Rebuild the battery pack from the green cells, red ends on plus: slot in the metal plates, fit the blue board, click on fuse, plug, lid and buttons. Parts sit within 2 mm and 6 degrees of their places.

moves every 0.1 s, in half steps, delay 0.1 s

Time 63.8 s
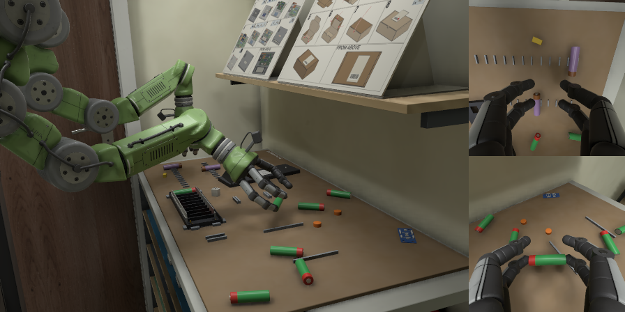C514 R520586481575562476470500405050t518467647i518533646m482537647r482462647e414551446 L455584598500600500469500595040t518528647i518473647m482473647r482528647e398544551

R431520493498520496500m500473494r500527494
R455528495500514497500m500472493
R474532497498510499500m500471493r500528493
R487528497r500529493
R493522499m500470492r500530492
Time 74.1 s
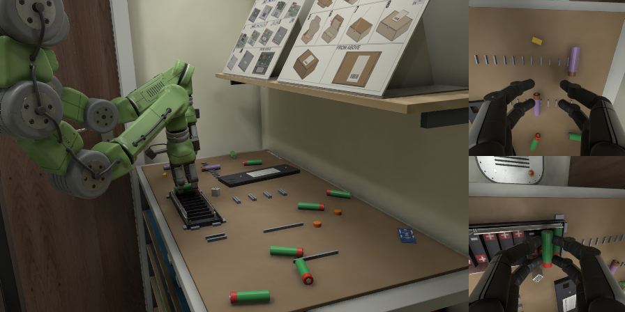C514 R460594530502596527467475591012t518487646i518515646m482515646r482486646e417559454 L455584598500600500469500595040t518528647i518473647m482473647r482528647e398544551

R497506497497500507500
R501506498496500512500
R501506498498500512500
R500506497499500507500
R498504499
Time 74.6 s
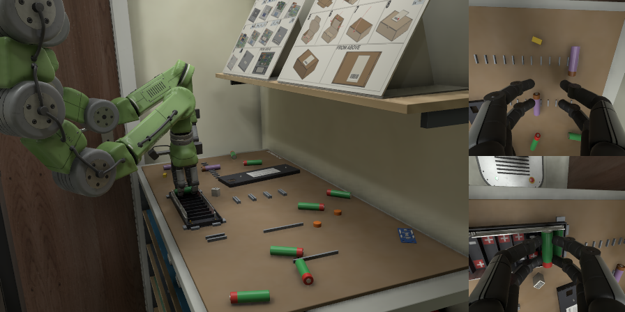C514 R460596530495597525469475592012t518487646i518515646m482515646r482486646e419558455 L455584598500600500469500595040t518528647i518473647m482473647r482528647e398544551

R500504497499500502500t500510496i500485494m500485494r500514494
Rt500503498i500495498m500495498r500505498
R500500497t500499500i500501500m500501500r500499500
Rt500499500i500501500m500501500
Rt500498500i500501500m500501500r500498500
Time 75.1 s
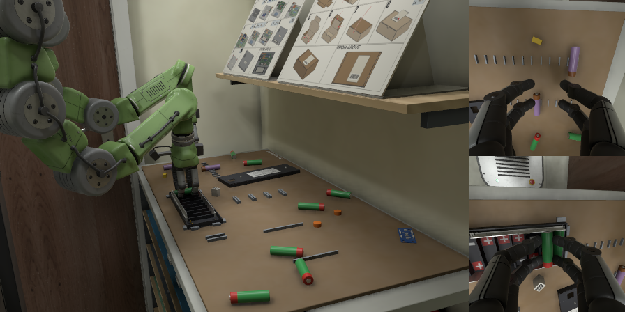C514 R460596530494597524469475592015t518486646i518517646m482516646r482486646e419558456 L455584598500600500469500595040t518528647i518473647m482473647r482528647e398544551

Rt500498500i500502500m500502500r500497500
Rt500496500i500504500m500503500r500495500
Ri500504500m500502500r500494501
Ri500504500
Rr500499500
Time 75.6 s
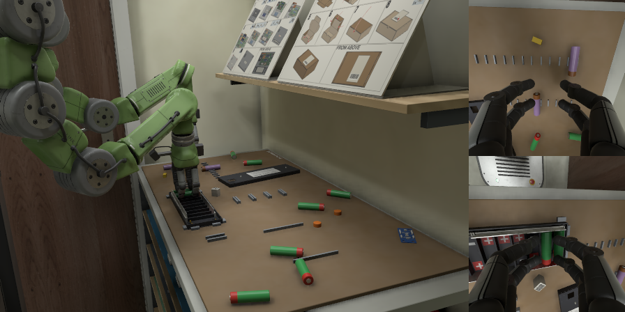C514 R460596530494597524469475592020t518482646i518518646m482518646r482482646e419558456 L455584598500600500469500595040t518528647i518473647m482473647r482528647e398544551

R498498499i500504501
hold
R498496499
hold
Ri500503501
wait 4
R500500497
hold
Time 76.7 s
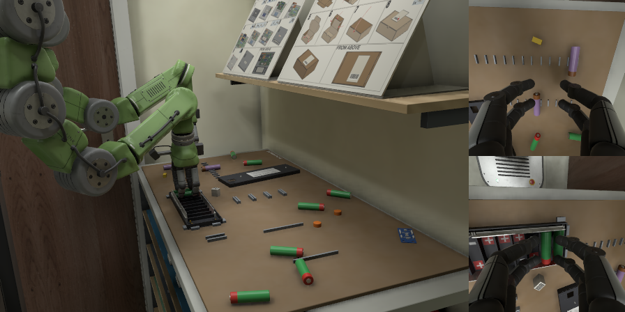C514 R460596530494597524469475592024t518481646i518521646m482519646r482480646e419558456 L455584598500600500469500595040t518528647i518473647m482473647r482528647e398544551

hold
Ri500501500
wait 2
R498496499 L501498498500502500500
R500490497i500500501 L504500498503506500500
R503476490t500499500i500499500 L513500500507514501500
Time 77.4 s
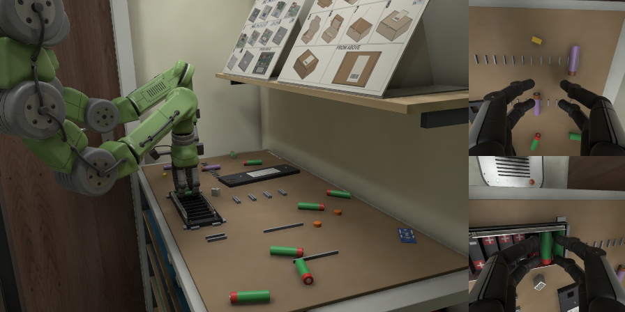C514 R460596530494597524469475592025t518481646i518522646m482519646r482480646e419558456 L456584598500600500470500595040t518528647i518473647m482473647r482528647e398544551

R509464479498500499500i500498500m500501500 L524502502513524500500
R522464454496500499500t500499500r500499500 L539502503520538504500
R535472428496500499500t500499500r500499501 L550504505526550506500
R548480402493500499500m500501500 L560504505531560509500
R553480389491500498500 L567506506534566515500
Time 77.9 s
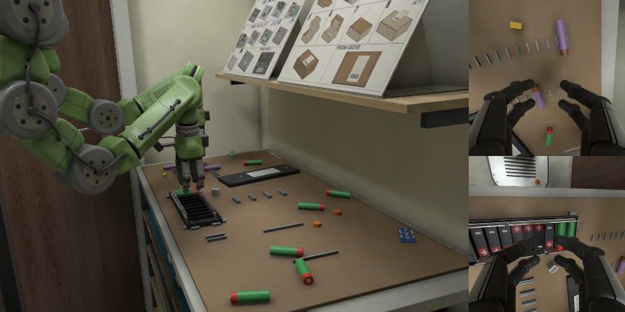C514 R465588519495597522469478592024t518480646i518520647m482520646r482480646e420556454 L465585600499599516501484599040t518528647i518473647m482473647r482528647e402545550

R558480383491500498500 L569506507535568520500
R561482380490500497500 L571506508535568523500t500502500i500497500m500497500r500502500
R561486380488500498500 L569508510536566526500t500508500i500491500m500491500r500508500
R559486378488500498500 L569508510536564532500t500513500i500486500m500486500r500513500
R559488378490500497500 L569508510535562536500t500514500i500485500m500485500r500515500
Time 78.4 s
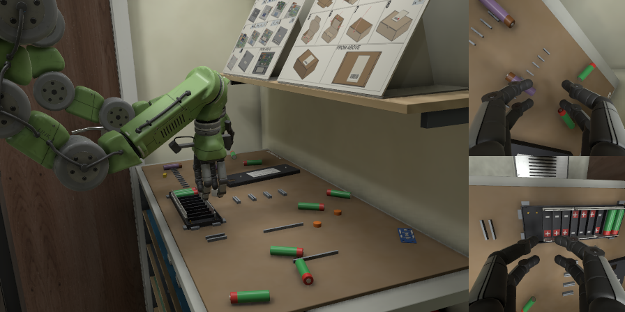C514 R479584492496599516469484594025t518480646i518520647m482520646r482479647e420551446 L481587602498590543554465576046t518531647i518469647m482469647r482530647e412544547

R559490378490500497500 L571508508535560539500t500510500
R559494378490500497500 L569508510534556540500
R561496380488500498500 L566508510535552543500
R561496380488500498500 L561506508532546544500
R558496383490500497500 L553506507527540540500
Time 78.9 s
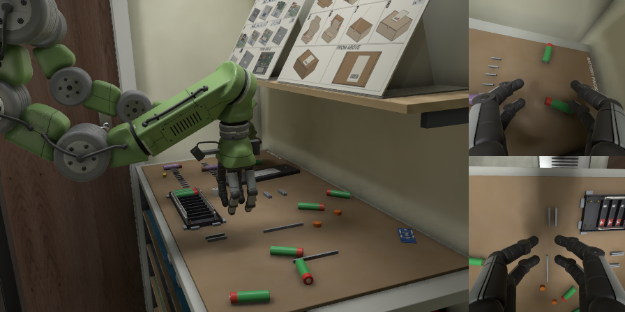C514 R495582461498600508468492595025t518480646i518520647m482520646r482479647e425545442 L499589606497572569593477528074t518545647i518455647m482455647r482545647e426539545

R551496395490500497500 L539504506519528531500
R543498409490500497500 L525504504514520521500
R531504433 L512502504508512512500
R520510457 L503504503503506505500
R509510479497500497500
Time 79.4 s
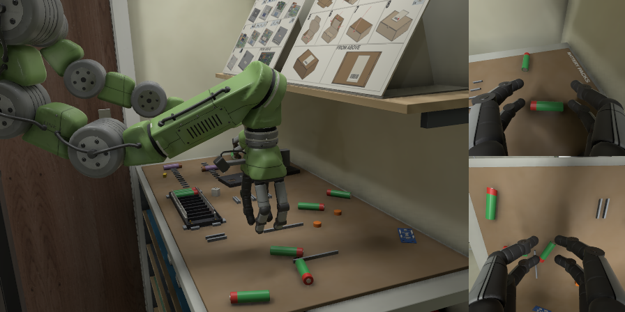C514 R508583435499600501468499595025t518480646i518520647m482520646r482479647e434542438 L510590608498559581600500503075t518546647i518455647m482455647r482545647e437533544

R502508491 L497500500500500500500
hold
hold
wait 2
L496498502
R497498503 L495498503
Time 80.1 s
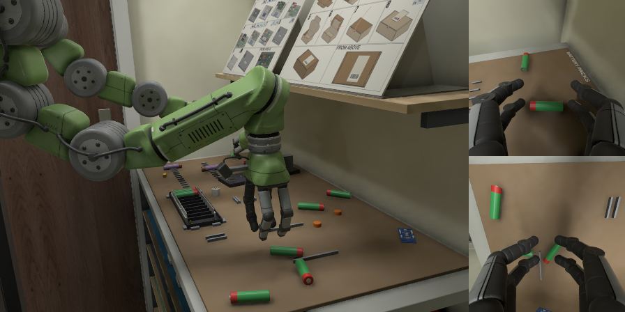C514 R509584433500600500468500595025t518480646i518520647m482520646r482479647e435543437 L510590608498559581600500503075t518546647i518455647m482455647r482545647e438533544

hold
hold
hold
R497498500 L497510500
L499520502500502500500t500498500i500503500m500503500r500497500
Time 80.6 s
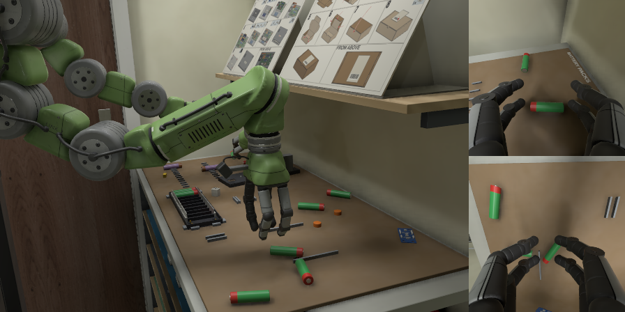C514 R509584434500600500468500595025t518480646i518520647m482520646r482479647e435543437 L510591608498559581600500503075t518546647i518455647m482455647r482545647e437533544

L499526502t500492500i500508500m500508500r500492500
L497522500t500488500i500512500m500512500r500488500
L497512500t500498500i500503500m500503500r500497500
Lt500497499i500506499m500507499r500492499
Lt500494499i500511498m500514498r500486498
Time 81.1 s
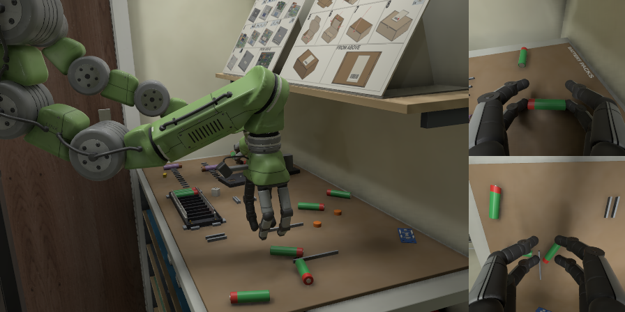C514 R509584434500600500468500595025t518480646i518520647m482520646r482479647e435543437 L510596608498559581600500502059t518538647i518463647m482460647r482539647e439533544

Lt500490498i500515497m500518497r500482497
Li500511498r500483497
Lt500497499i500505499
Lt500504501i500491502m500506500r500494500
Lt500505502m500507500r500493500
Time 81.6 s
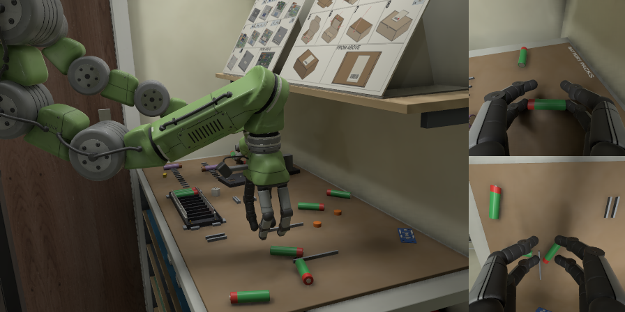C514 R509584434500600500468500595025t518480646i518520647m482520646r482479647e435543437 L510596608498559581600500502035t518528645i518477644m482462647r482538646e439533544

Lm500508500r500492500
Lm500510500r500491500
Lm500511499r500490499
Lm500512499r500489499
Lm500513498r500488499
L496496502r500487499
L494490501m500514497r500486498
L494478498m500515498r500485498
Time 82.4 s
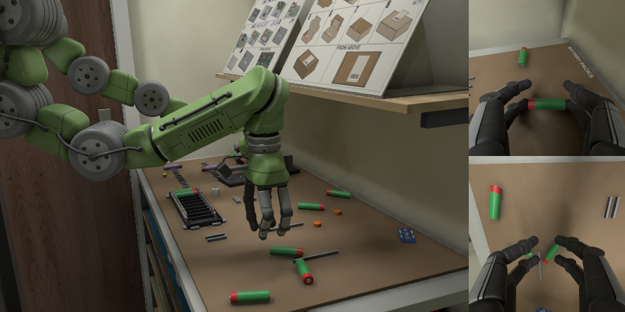C514 R509584434500600500468500595025t518480646i518520647m482520646r482479647e435543437 L510596608498559581600500502050t518533647i518468646m482462647r482538647e439533544

L491466492498502499500m500516497r500484497
L477460474498508499500m500517497r500483497
L460460455498514499500r500482497
L443472434497518500500m500518497r500481497
L430482421499522502500m500519496r500480496
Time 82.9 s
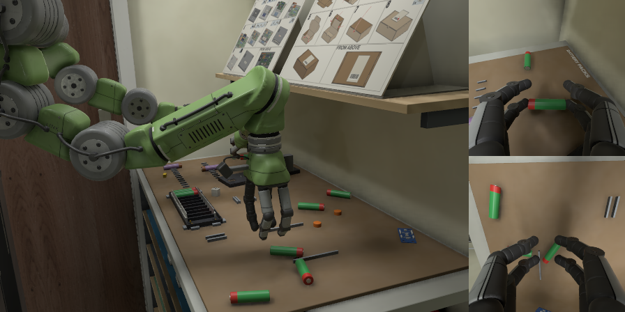C514 R509584434500600500468500595025t518480646i518520647m482520646r482479647e435543437 L506588603503560580600500496050t518533647i518468646m482462647r482538647e428539541

L423492410499526502500m500520496r500479496
L420496405500528500500m500521496r500478496
L420500405500528500500r500477495
L420504408503526500500m500522495
L428508414503524500500m500523495r500476495
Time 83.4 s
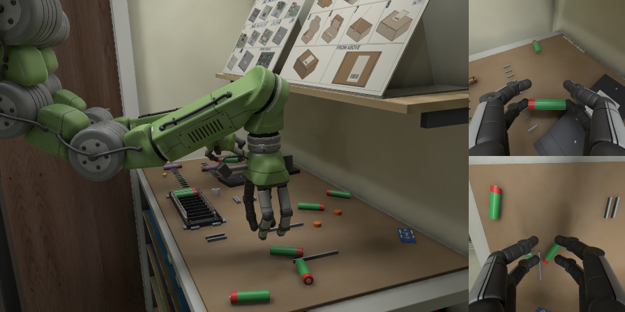C514 R509584434500600500468500595025t518480646i518520647m482520646r482479647e435543437 L490586583520561577597499476050t518533647i518468646m482462647r482538647e397549533

L436512423503522500500m500524494r500475494
L451518440503518500500m500525494r500474494
L463524457503514500500
L476530473m500526494r500473493
L484530485500504500500m500527494r500472493
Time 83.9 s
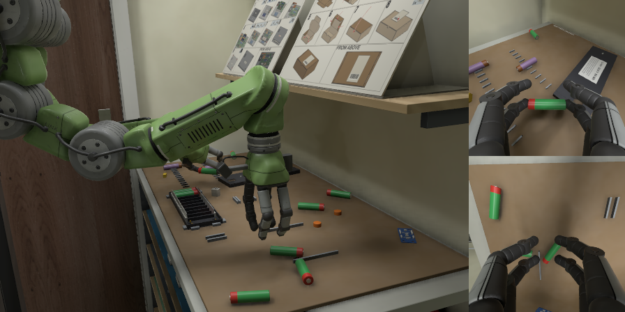C514 R509584434500600500468500595025t518480646i518520647m482520646r482479647e435543437 L474589563536559572590500456050t518533647i518468646m482463647r482538647e376552533

L492526491m500528493r500471492
L495522496
L498514499m500529493r500470492
L497508500t500504500i500495501m500526494r500473493
Lt500509500i500490501m500520495r500479495
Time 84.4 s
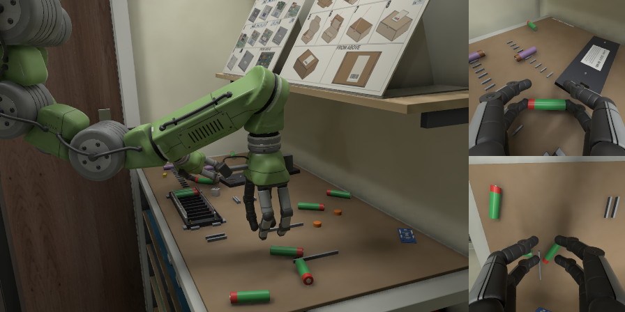C514 R509584434500600500468500595025t518480646i518520647m482520646r482479647e435543437 L472595560537559572589500455050t518533647i518468646m482463647r482537647e374553533

Lt500511500i500488500m500516496r500483496
Lm500515496r500484496
Lm500514497r500486497
Lm500513498r500487497
Lm500512498r500489498
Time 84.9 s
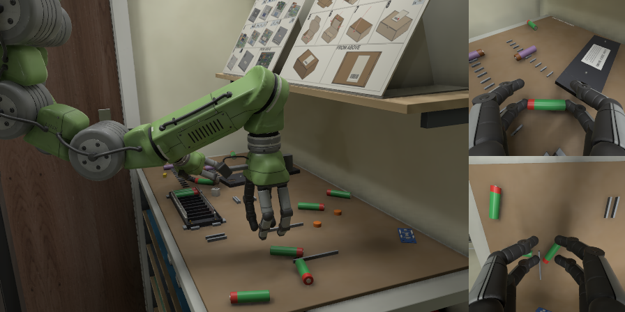C514 R509584434500600500468500595025t518480646i518520647m482520646r482479647e435543437 L472596560537559572589500455074t518545647i518455647m482461646r482538646e374553533

Lm500510498r500490498
Lm500509499r500492499
Lm500508499r500493499
Lm500507500r500494499
Lm500505500r500496500
Lm500504500r500497500
Lm500503500r500498500
Lm500502500r500499500
Lm500501500r500501500
Lm500499500r500501500
Lm500498500r500502500
Lm500497500r500502500
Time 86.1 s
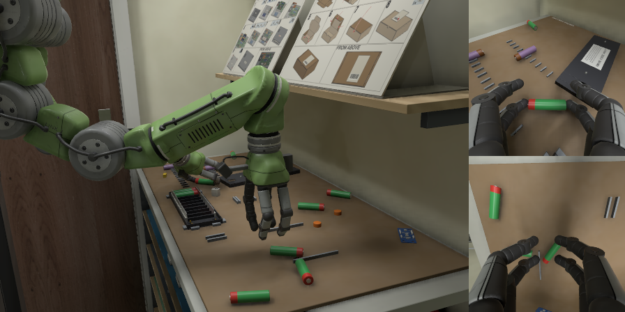C514 R509584434500600500468500595025t518480646i518520647m482520646r482479647e435543437 L472596560537559572589500455074t518545647i518455646m482461646r482540646e374553533

Lm500496500r500504500
Lm500496500r500504500
Lm500496500
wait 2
L497496500
L497488500
L497476500498498499500
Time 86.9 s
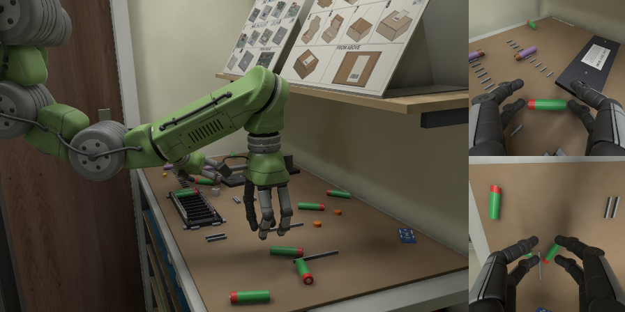C514 R509584434500600500468500595025t518480646i518520647m482520646r482479647e435543437 L472595560537559572589500455074t518545647i518455646m482455646r482545646e374553533

L499466502493496497500t500497500i500503500m500503500r500497500
L499464502482488491500t500492500i500509500m500509500r500491500
L497470500470478486500t500488500i500512500m500512500r500487500
L496480502458466482500t500488500i500512500m500512500r500488500
L497488503452460480500t500488500i500512500m500512500r500488500
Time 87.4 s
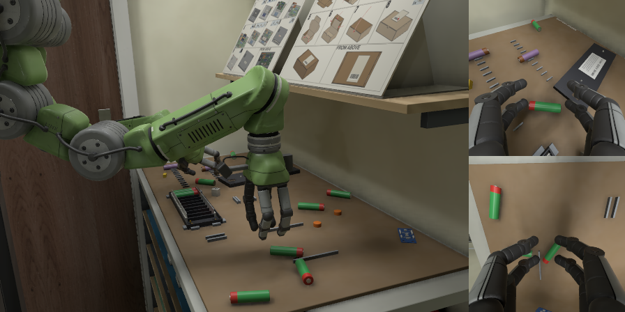C514 R509584434500600500468500595025t518480646i518520647m482520646r482479647e435543437 L472588560535565567592489463059t518537647i518462647m482462646r482537646e374551533

L497494503449452480500t500488500i500512500m500512500r500488500
L496498502447448483500t500494500i500511500m500511500r500490500
L497498503447444486500t500495500i500505500m500505500r500496500
L497500503449442490500t500498500i500501500m500501500
L497502503452440492500t500494498i500505498m500505498r500495498
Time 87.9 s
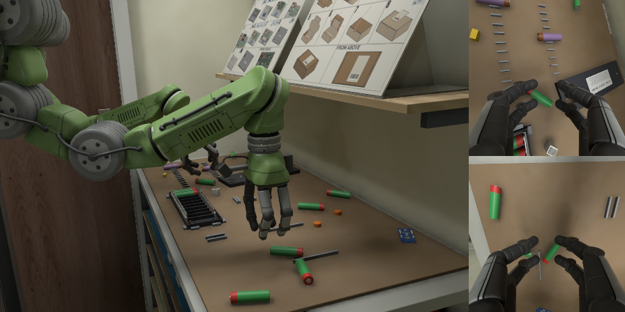C514 R509584434500600500468500595025t518480646i518520646m482520646r482479647e435543437 L471588560523586545594468514029t518523647i518478647m482478646r482522646e381550533

L496504502454438496500t500499500i500502500m500502500r500498500
L496506502458438502500t500496499i500505499m500505499r500496499
L497508503461440504500t500493498i500510497m500509497r500491497
L497508503465444508500t500501501i500499501m500499501r500501501
L496508505471452507500t500504501
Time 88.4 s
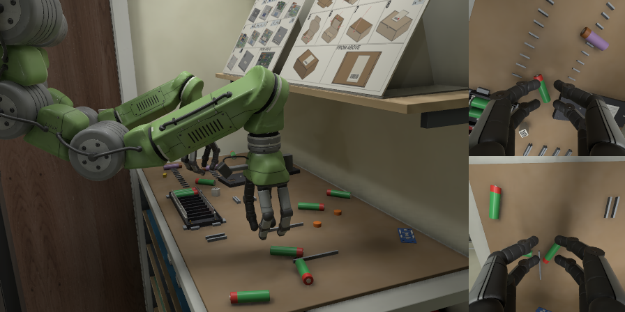C514 R509584434500600500468500595025t518480646i518520647m482520646r482479647e435543437 L470589560509598519572480566020t518518646i518482646m482481645r482519645e392548536

L496510502479464506500i500494502
L496514502488476506500
L497514500
L497510500497496500500
hold
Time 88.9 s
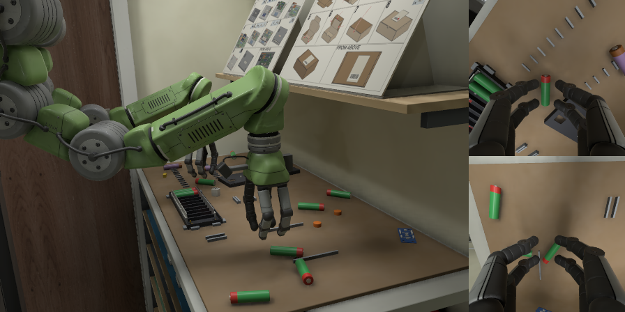C514 R509584434500600500468500595025t518480646i518520646m482520646r482479647e435543437 L470593560500600501545499589024t518520646i518480647m482480647r482520647e397547539

L497500500500500500500
hold
hold
hold
L498510499
L498522499500502500500t500498500i500503500m500503500r500497500
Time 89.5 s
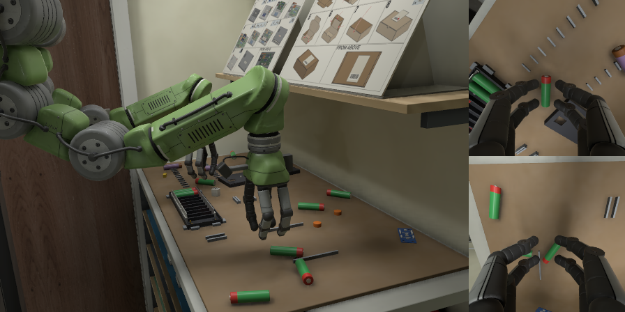C514 R509584434500600500468500595025t518480646i518520647m482520646r482479647e435543437 L470594560500600500545500589024t518520646i518480647m482480647r482520647e397548539

L497526500t500495500i500505500m500505500r500495500
L497522500i500505500m500505500r500495500
L497512500t500495500i500505500m500505500r500495500
Lt500495500i500505500m500505500r500495500
Lt500498499i500504498m500504498r500496498
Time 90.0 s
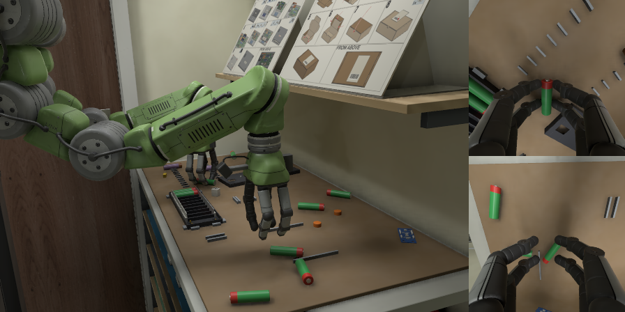C514 R509584434500600500468500595025t518480646i518520647m482520646r482479647e435543437 L470599560500600500546500589015t518516647i518484647m482484647r482516647e397550539

L498502499t500493497i500512495m500512495r500488495
Lt500488494i500519491m500519491r500482491
Lt500487494i500519491m500519491r500480491
hold
Li500518492
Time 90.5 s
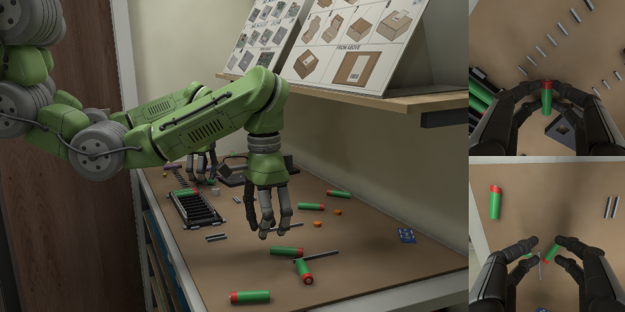C514 R509584434500600500468500595025t518480646i518520647m482520646r482479647e435543437 L470599560500600500546500589012t518514646i518486646m482486646r482514646e397550539

Lm500518492
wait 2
L497496500
L497490500
L498478499500502500500
L500466497501506498500
L496462489503522500500
L494464482503538503500
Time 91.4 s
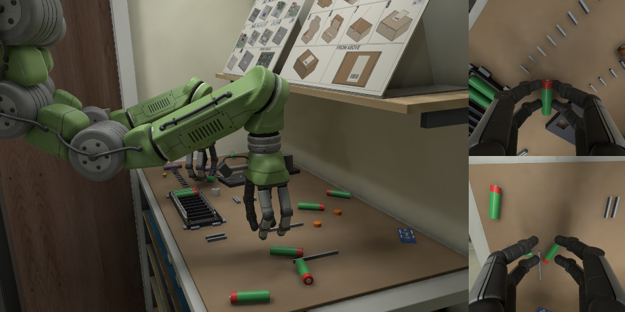C514 R509584434500600500468500595025t518480646i518520647m482520646r482479647e435543437 L470595559500600500548500588012t518514646i518486646m482486646r482514646e397548539

L493474474505552504500
L492486468505562504500
L493494464506570505500
L492494462505574507500
L491494460504578508500
